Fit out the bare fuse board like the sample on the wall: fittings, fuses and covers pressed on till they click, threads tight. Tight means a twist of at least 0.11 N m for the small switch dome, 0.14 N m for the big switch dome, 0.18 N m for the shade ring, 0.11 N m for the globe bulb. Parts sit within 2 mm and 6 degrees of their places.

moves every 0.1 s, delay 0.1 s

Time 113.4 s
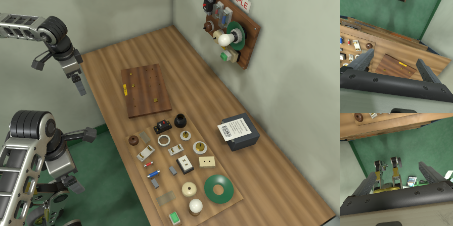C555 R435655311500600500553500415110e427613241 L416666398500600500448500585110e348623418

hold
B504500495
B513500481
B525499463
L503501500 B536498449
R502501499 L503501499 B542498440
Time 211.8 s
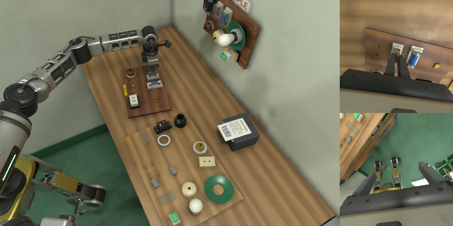C555 R445655262500600500492500400110e396613211 L477723464500600500523500403009e408668441

hold
hold
L500500500501501497500
L500501500501501494500
L500501500501500493500
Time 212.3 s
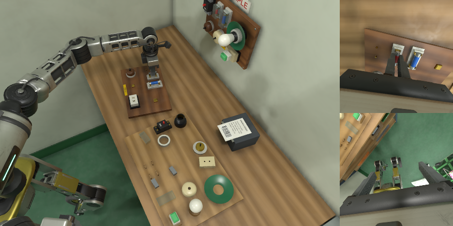C555 R445655262500600500492500400110e396613211 L477723463503600501522501402009e405667442

L500501499501500493500
L500502500502500493500
L500504500501500495500
L500505500500500497500
L500506500
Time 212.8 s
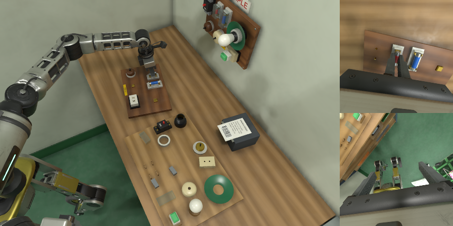C555 R445655262500600500492500400110e396613211 L477725463514599503522500402009e399665444

L500506500
L500507500
L500507500
L500507500
L499505500
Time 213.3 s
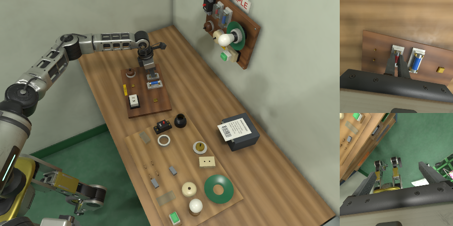C555 R445655262500600500492500400110e396613211 L477726463515599503522500403009e399666444

L498503499
L497501499
hold
L497503500499500503500
L498505500499500506500
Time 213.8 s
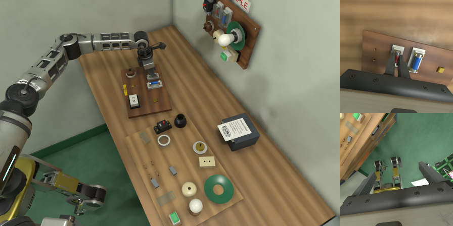C555 R445655262500600500492500400110e396613211 L477726463515599503522500403009e399666444

L499508500499500509500
L499509500498500510500
L499511500498500510500
L499511500498501509500
L499510500499501504500
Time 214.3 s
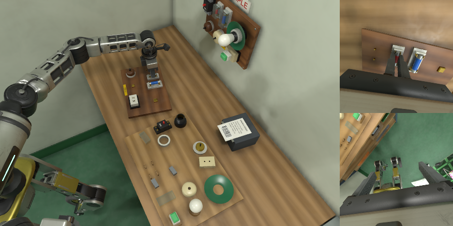C555 R445655262500600500492500400110e396613211 L477727463500600500522500403009e409669440

L500510500500500499500
hold
hold
L500506500
L500503500
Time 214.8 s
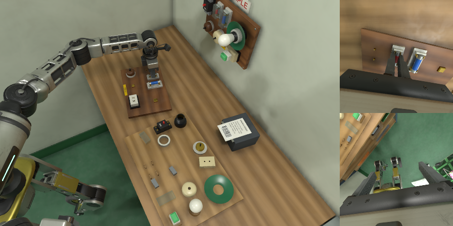C555 R445655262500600500492500400110e396613211 L477727463501600500522500403009e408669441

L500500500
L500498500
hold
hold
L500498500500500500510
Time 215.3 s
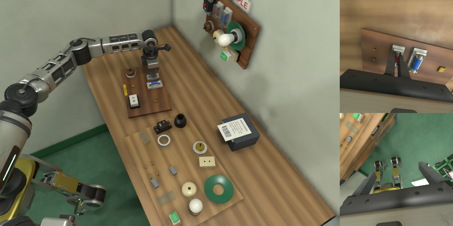C555 R445655262500600500492500400110e396613211 L477727463500600500522500402009e408669441

L500498500500500500508
hold
hold
L500499500
L500492499
L500485496500502500500
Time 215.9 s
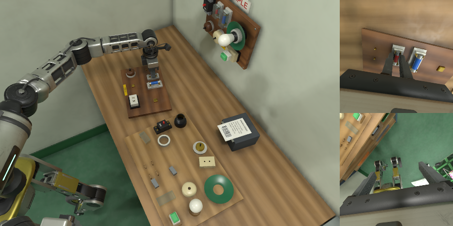C555 R445655262500600500492500400110e396613211 L476726463500600500522500402017e408668441

L499484486500506500500
L498487473500511500500
L498493460500515500500
L498499451500519500500
L497501448500520501500
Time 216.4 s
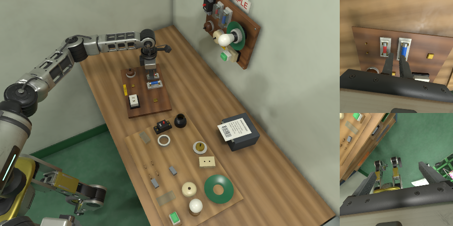C555 R445655262500600500492500400110e396613211 L476719449501600500503500400017e403666443

L497501447500520501521
L497500447499521500500e504499499
L497500447499521500500e506499498
L497500447499520500500
L497501447500520501500
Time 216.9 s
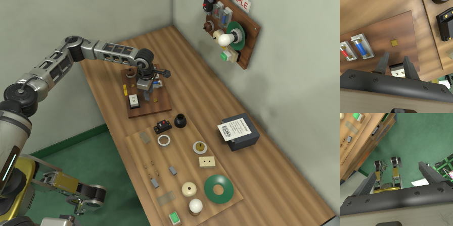C555 R445655262500600500492500400110e396613211 L474719420500600500464501407038e406667442

L497501448500521500500
L498500448499521500500
L497500448499520501500
L498500450500519500500
L498501457500517500500
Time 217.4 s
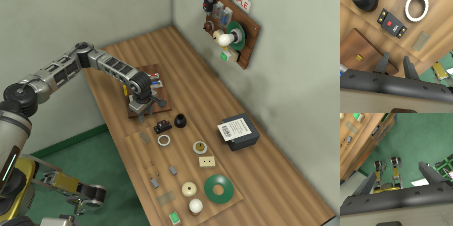C555 R445655262500600500492500400110e396613211 L472720391500600500431500428038e418672435

L498502466499513500500
L499507478499508500500
L499511490500504500500
L500509497
hold
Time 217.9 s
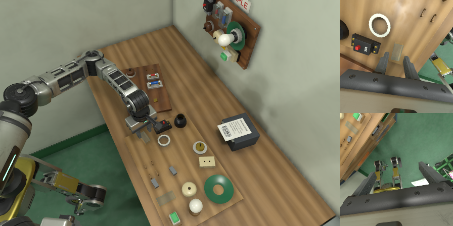C555 R445655262500600500492500400110e396613211 L471723378500600500419500441038e423675431

L500500500
hold
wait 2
L499505501
L499510501500501500500
L499513500
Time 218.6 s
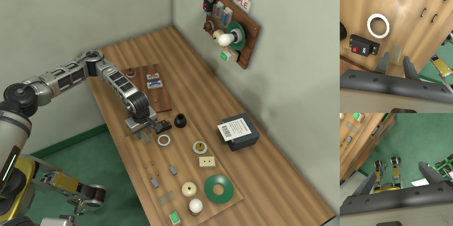C555 R445655262500600500492500400110e396613211 L471725378500600500419500441038e423675431

L500514500
L500513500
L500510500
L500507500
L500504500
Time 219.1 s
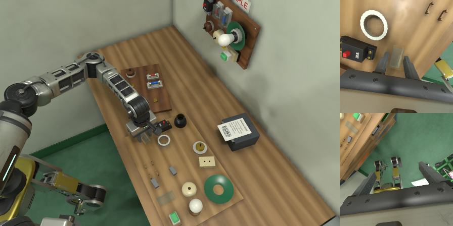C555 R445655262500600500492500400110e396613211 L471731378500600500419500442038e422677431

L500502500
hold
hold
L500500500500500500462
hold
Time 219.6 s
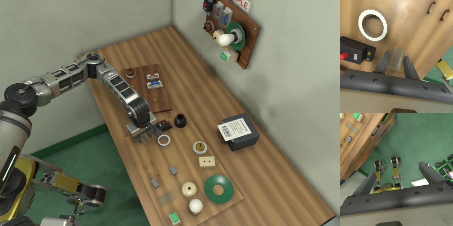C555 R445655262500600500492500400110e396613211 L471732378500600500419500442025e422678431

hold
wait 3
L500491502
L500483505500498500500
L501481515500494500500
L502484527500489500500
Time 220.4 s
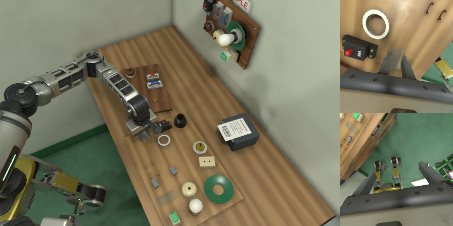C555 R445655262500600500492500400110e396613211 L471727380500600500420500440025e421675432

L502488540500484500500
L502493549500481500500
L503495552500480500500
L503496552500479500500
L503496552500479500500
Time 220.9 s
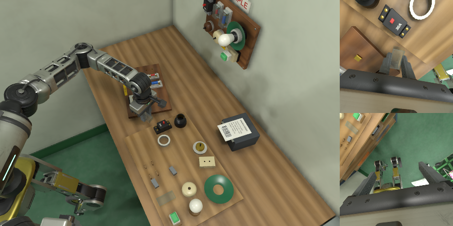C555 R445655262500600500492500400110e396613211 L473722404500600500444500417025e409669440

L503495552500479500500
L503495553501480500500
L503495553501480500500
L502495552500479500500
L502495551500479500500
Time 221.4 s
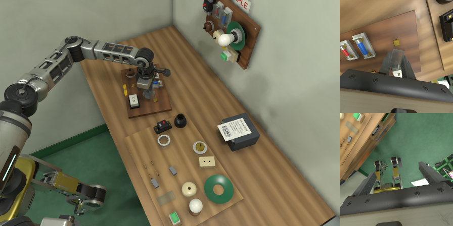C555 R445655262500600500492500400110e396613211 L474719433500600500481500402025e403666443

L503495551501480500500
L503496549501481500500
L503498543501483500500
L502501534501487500500e510497497
L502507521501492500500e507499497
